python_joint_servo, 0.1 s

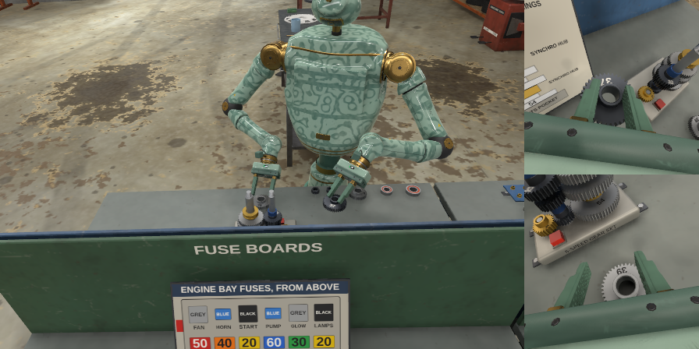R joints 11 44 -63 117 -9 -68 -82, 389 -172 67, 81 10 -57, 10 -99 -3, 60. L joints 23 39 -40 124 37 -71 -127, 483 141 214, 75 -34 -58, -40 -92 1, 31. Torso joints 455. Base. Camera 1419 330 1018, -72 -35 -60, -40 92 -5
right.servo_j([0.191, 0.767, -1.095, 2.049, -0.154, -1.185, -1.423])
right.gripper.move(0.060)
left.servo_j([0.401, 0.686, -0.702, 2.165, 0.647, -1.232, -2.212])
left.gripper.move(0.031)
torso.move(0.455)
base.move(0.000, 0.000, 0.000)

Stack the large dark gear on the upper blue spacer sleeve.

right.servo_j([0.152, 0.793, -1.100, 2.033, -0.221, -1.150, -1.377])
left.servo_j([0.531, 0.594, -0.750, 2.127, 0.759, -1.300, -2.270])
left.gripper.move(0.000)
torso.move(0.456)
